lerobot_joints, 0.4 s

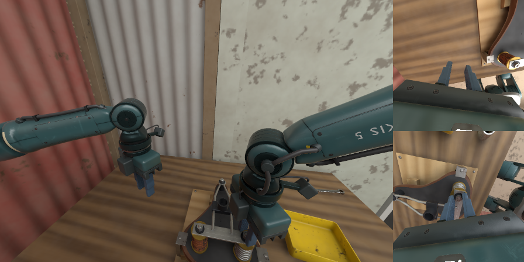R joints 145 15 -129 123 -48 53 141, 323 -58 144, 2 1 -100, -92 -40 -2, 19. L joints 106 55 -87 120 106 -98 -140, 373 206 175, 0 -1 -100, -45 -89 1, 31. Torso joints 323. Base. Camera 120 17 466, 90 17 -40, 18 -98 0
{"right_j1.pos": 144.5, "right_j2.pos": 15.4, "right_j3.pos": -128.7, "right_j4.pos": 122.8, "right_j5.pos": -47.7, "right_j6.pos": 53.3, "right_j7.pos": 141.0, "right_grip.pos": 17, "left_j1.pos": 105.5, "left_j2.pos": 54.8, "left_j3.pos": -87.1, "left_j4.pos": 119.9, "left_j5.pos": 105.7, "left_j6.pos": -98.4, "left_j7.pos": -140.0, "left_grip.pos": 28, "t1.pos": 322.9, "forward.pos": 0.0, "left.pos": 0.0, "turn_left.pos": 0.0}

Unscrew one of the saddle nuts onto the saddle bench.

{"right_j1.pos": 139.9, "right_j2.pos": 18.6, "right_j3.pos": -124.1, "right_j4.pos": 122.8, "right_j5.pos": -53.0, "right_j6.pos": 57.8, "right_j7.pos": 119.8, "right_grip.pos": 0, "left_j1.pos": 105.5, "left_j2.pos": 54.9, "left_j3.pos": -87.1, "left_j4.pos": 120.0, "left_j5.pos": 105.7, "left_j6.pos": -98.3, "left_j7.pos": -139.9, "left_grip.pos": 28, "t1.pos": 323.0, "forward.pos": -0.2, "left.pos": 0.1, "turn_left.pos": 0.0}
